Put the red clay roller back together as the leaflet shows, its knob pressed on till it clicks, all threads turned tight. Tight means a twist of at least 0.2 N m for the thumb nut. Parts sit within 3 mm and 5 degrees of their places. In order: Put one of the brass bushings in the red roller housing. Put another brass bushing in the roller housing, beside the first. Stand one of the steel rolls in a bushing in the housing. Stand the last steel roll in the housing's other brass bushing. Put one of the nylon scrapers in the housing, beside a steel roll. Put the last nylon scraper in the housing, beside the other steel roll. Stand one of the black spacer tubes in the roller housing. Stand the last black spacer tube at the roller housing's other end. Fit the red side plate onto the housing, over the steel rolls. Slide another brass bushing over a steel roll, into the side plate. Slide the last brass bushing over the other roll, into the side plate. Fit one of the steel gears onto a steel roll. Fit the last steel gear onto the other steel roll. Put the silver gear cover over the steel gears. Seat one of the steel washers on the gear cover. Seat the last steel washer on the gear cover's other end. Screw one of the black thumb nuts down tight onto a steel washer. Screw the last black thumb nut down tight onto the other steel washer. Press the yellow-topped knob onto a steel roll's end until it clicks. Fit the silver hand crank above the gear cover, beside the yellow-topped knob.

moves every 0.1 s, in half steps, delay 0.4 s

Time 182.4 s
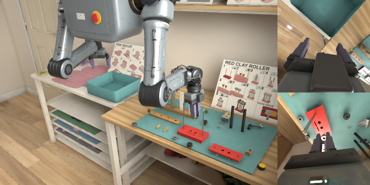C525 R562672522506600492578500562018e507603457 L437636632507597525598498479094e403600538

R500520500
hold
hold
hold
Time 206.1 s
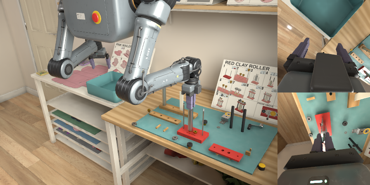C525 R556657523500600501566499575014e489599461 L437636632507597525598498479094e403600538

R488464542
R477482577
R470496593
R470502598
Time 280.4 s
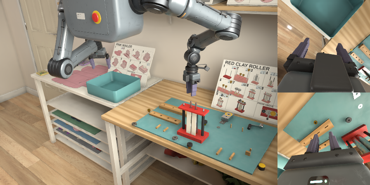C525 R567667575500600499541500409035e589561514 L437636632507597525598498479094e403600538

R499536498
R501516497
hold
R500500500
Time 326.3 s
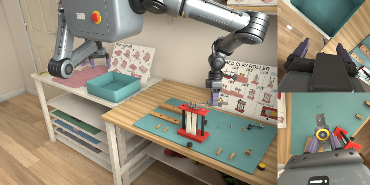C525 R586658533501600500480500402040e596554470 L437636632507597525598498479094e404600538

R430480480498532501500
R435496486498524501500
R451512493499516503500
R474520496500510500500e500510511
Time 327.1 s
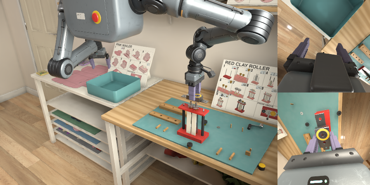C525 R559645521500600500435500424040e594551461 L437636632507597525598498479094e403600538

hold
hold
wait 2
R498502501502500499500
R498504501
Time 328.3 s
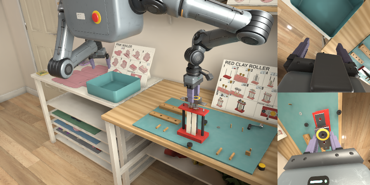C525 R558647521501600501434501425040e594552462 L437636632507597525598498479094e403600538

R500510500
R500510500
R500510500
R500510500
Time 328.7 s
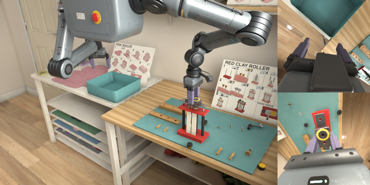C525 R558649521501600501434501425040e594553462 L437636632507597525598498479094e403600538

R500512500
R500512500
R499510498
R500510500
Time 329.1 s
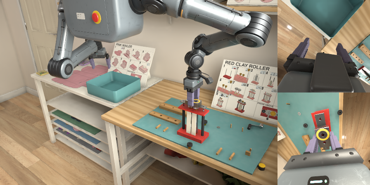C525 R558651521501600501434501425040e593554462 L437636632507597525598498479094e403600538

R500510500
R500510500
R500510500
R500508500
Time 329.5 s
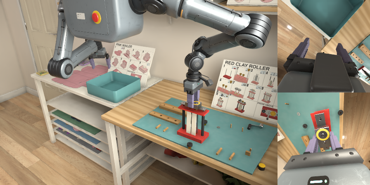C525 R558654521501600501434501425040e593555462 L437636632507597525598498479094e403600538

R500500500
hold
hold
hold
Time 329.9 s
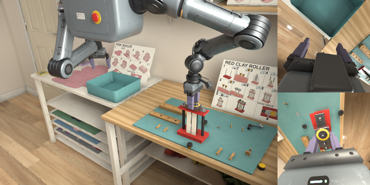C525 R558656521501600501434501425040e593556462 L437636632507597525598498479094e403600538

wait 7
R501502502
hold
R499502503
R496502502
R496502500
hold
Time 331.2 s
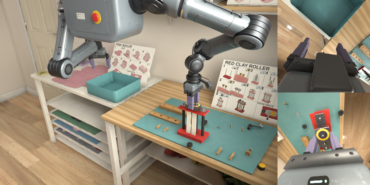C525 R559656521501600501434501425040e593556462 L437636632507597525598498479094e403600538

R496502502
hold
hold
hold
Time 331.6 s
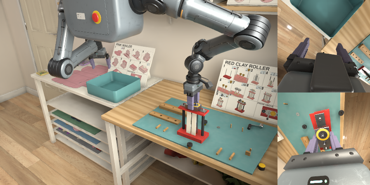C525 R558657521501600501434501425040e593556462 L437636632507597525598498479094e404600538

R496500502501500502510
R496500502501500502507
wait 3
R502500499
R502494499
R500482500
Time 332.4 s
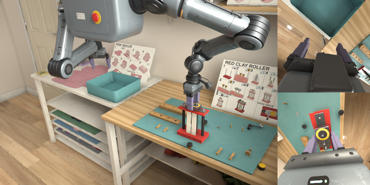C525 R558657521501600501434501425048e593556462 L437636632507597525598498479094e403600538

R500466500
R502454499
R514450503500498500487
R536454513500494500500
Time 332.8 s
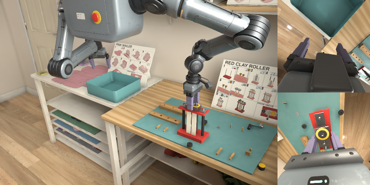C525 R558656521500600501434501425047e593556462 L437636632507597525598498479094e403600538

R561474520498490501500
R581502526498488501500
R586530528500490500500
R582548528500492500500
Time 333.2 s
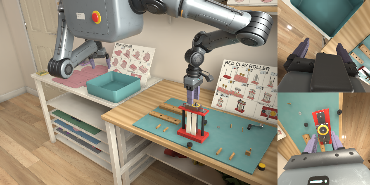C525 R559647522501600501434501425047e594552461 L437636632507597525598498479094e404600538

R573562523500492500500
R568570521501492497500
R562574519501492497500
R558578519500492500500e498528540
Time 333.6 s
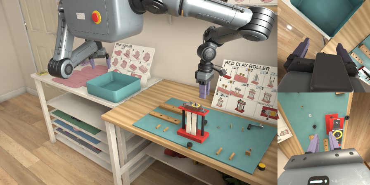C525 R575647527500600500440500420034e595550462 L437636632507597525598498479094e404600538

R543582514500494500500e496530541
R523582508
R505572502
R500550500
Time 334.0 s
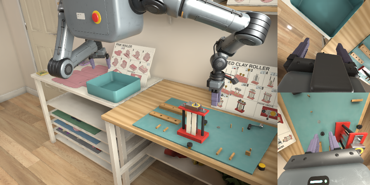C525 R590661532500600500445500416034e595555468 L437636632507597525598498479094e403600538

R500528500
hold
R500502500500498500500
hold
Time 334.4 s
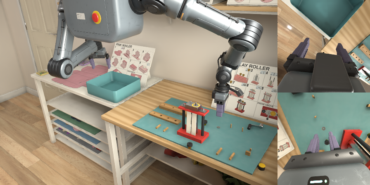C525 R597679534500600500448500415034e593563476 L437636632507597525598498479094e403600538

hold
R500504500 L500504500
R500518500e500518500 L500518500e500518500
R499534498e501534497 L500534500e498536501
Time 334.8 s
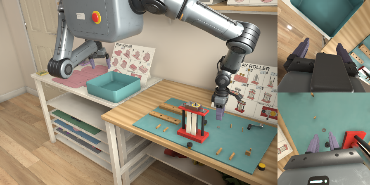C525 R597682534500600500448500414034e592564477 L437636632507597525598498479094e403600538

R497542499e501542497 L500542500e496544502
R500538500e501538497 L500538500e496540502
R501526502e500528500 L500528500e498528501
hold
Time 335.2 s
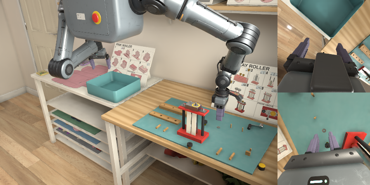C525 R597684534500600500448500414034e592566478 L437638632507597525598498479094e404601538

hold
hold
hold
hold
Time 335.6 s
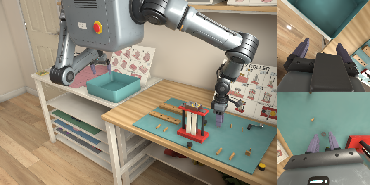C525 R597692534500600500448500414034e592574477 L437646632507597525598498479094e403609538

R500502500
hold
hold
hold
R500512500
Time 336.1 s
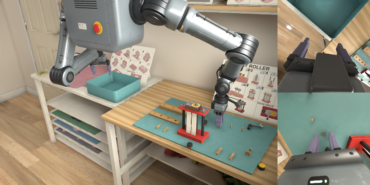C525 R597692534500600500448500414034e592574477 L437646632507597525598498479094e404609538

R500522500
R500526500
R500524500
R500514500
hold
